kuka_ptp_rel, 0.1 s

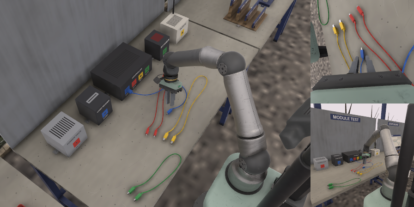R joints 33 38 16 92 5 71 -101, 507 -135 58, -24 34 -91, 95 -14 -30, 20. Torso joints 448. Camera 73 654 1217, 34 -51 -79, -83 -56 1

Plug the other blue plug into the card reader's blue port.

PTP_REL {A1 -0.19, A2 0.33, A3 -0.06, A4 -0.27, A5 -0.07, A6 0.28, A7 0.22}
